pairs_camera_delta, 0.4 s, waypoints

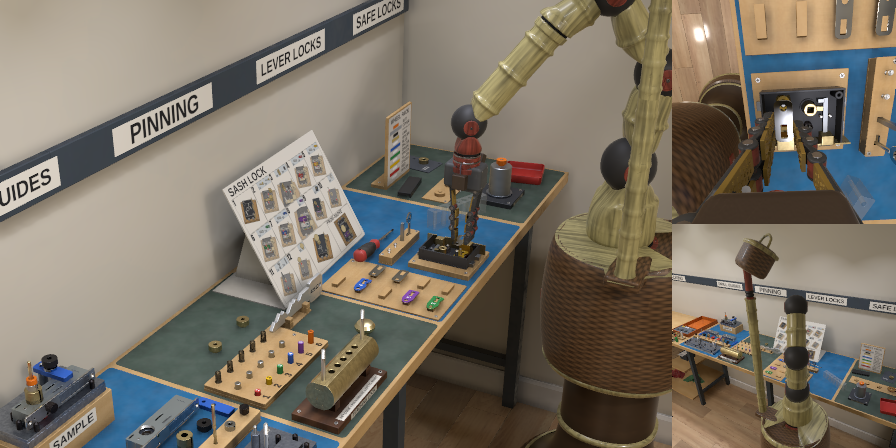R 301 20 2402, -1 91 43, -88 -21 43, 23. Base. Camera 1137, 0 -90 -43

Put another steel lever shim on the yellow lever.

position x=+1 y=+9 z=+6 rotation rx=+0.0 ry=-0.5 rz=-0.5 grip=-7 | base forward=+0 left=-1 turn_left=+0.0
